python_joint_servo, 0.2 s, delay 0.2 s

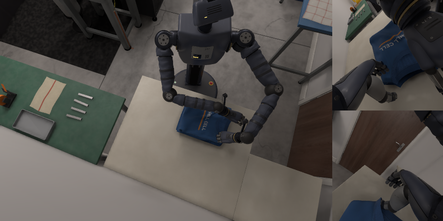R joints 58 -3 -87 78 45 -32 15, 448 277 882, 10 32 -94, 27 90 34, 50, tips 15 14 124, 21 79 125, 4 79 125, -12 80 121, -28 82 109. L joints 74 37 -84 69 106 -73 -76, 583 197 899, 6 16 -98, 20 97 17, 66, tips 15 -6 124, 21 -87 125, 4 -87 125, -13 -88 122, -28 -90 109. Torso joints 726. Base. Camera 758 -100 2196, -26 -9 -96, -6 100 -8
right.servo_j([1.013, -0.055, -1.521, 1.359, 0.794, -0.555, 0.256])
right.gripper.move(0.050)
right.move_thumb(0.015, 0.014, 0.124)
right.move_index(0.021, 0.079, 0.125)
right.move_middle(0.004, 0.079, 0.125)
right.move_ring(-0.012, 0.080, 0.121)
right.move_little(-0.028, 0.082, 0.109)
left.servo_j([1.297, 0.643, -1.463, 1.197, 1.844, -1.275, -1.326])
left.gripper.move(0.066)
left.move_thumb(0.015, -0.006, 0.124)
left.move_index(0.021, -0.087, 0.125)
left.move_middle(0.004, -0.087, 0.125)
left.move_ring(-0.013, -0.088, 0.122)
left.move_little(-0.028, -0.090, 0.109)
torso.move(0.726)
base.move(0.000, 0.000, 0.000)

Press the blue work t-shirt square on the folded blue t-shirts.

right.servo_j([1.056, -0.020, -1.515, 1.380, 0.864, -0.557, 0.223])
right.move_index(0.021, 0.079, 0.126)
right.move_ring(-0.012, 0.079, 0.121)
right.move_little(-0.028, 0.081, 0.109)
left.servo_j([1.322, 0.664, -1.447, 1.215, 1.851, -1.311, -1.316])
left.move_ring(-0.013, -0.087, 0.122)
